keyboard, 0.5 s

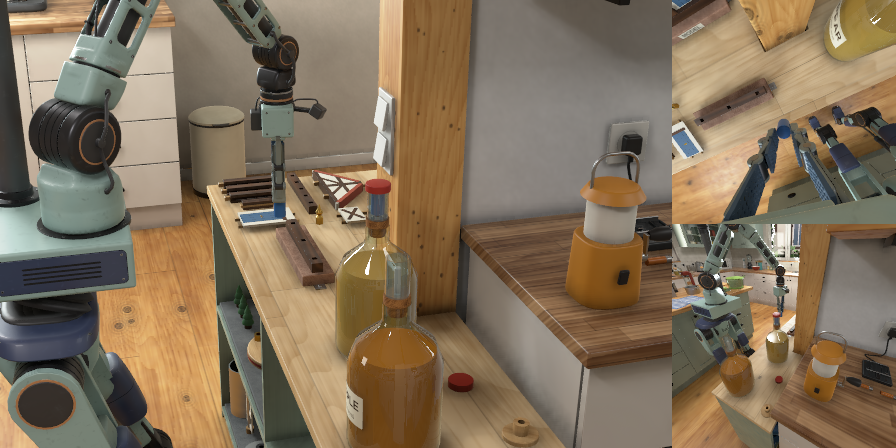R -114 714 1863, 0 100 1, 9 1 -100, 23. Base. Camera 946, 0 39 92, 100 0 0

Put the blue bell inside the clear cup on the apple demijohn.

> d38 r47 s104 e6 x3
